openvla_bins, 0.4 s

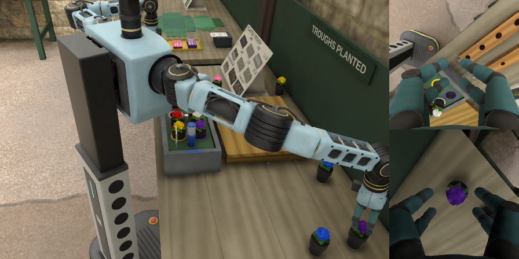R 489 252 936, 14 80 59, -60 54 -59, 62, tips 19 -39 131, 19 39 131, -19 39 131, -19 -39 131. L -194 -357 1530, -2 81 58, 53 -49 70, 16, tips 18 16 131, 19 -16 131, -19 -16 131, -19 16 131. Base. Camera 862, 2 -81 -59

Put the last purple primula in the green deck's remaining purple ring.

126 164 153 128 128 128 109 128 135 128 128 121 128 128 121 128 128 135 128 128 128 128 128 128 128 37 128 128 128 128 128 128 128 128 128 128 128 128 128 128 128
